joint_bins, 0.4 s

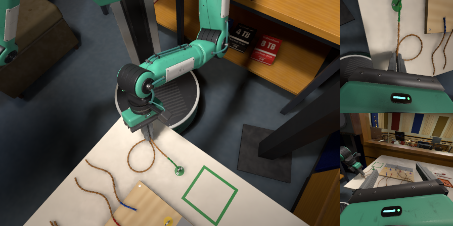R joints -12 38 46 111 -65 70 -71, 467 -500 299, 73 68 -7, 66 -69 29, 110. L joints 24 -3 -55 103 4 -100 -103, 483 -108 36, 37 -12 -92, 29 -93 24, 4. Torso joints 673. Camera 697 -70 643, -40 8 -91, 33 94 -7

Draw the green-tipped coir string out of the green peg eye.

128 128 128 128 128 128 128 255 118 121 114 135 121 119 140 0 128
